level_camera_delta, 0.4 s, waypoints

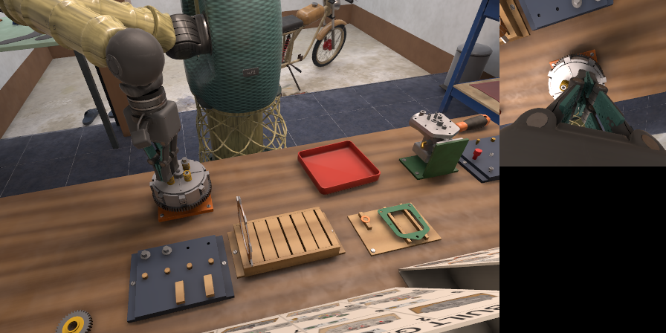R -187 416 490, 0 100 1, -95 0 32, 0. Base. Camera 529, -3 65 76, 100 4 0

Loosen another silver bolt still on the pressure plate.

R500500500500445499499 B500500500
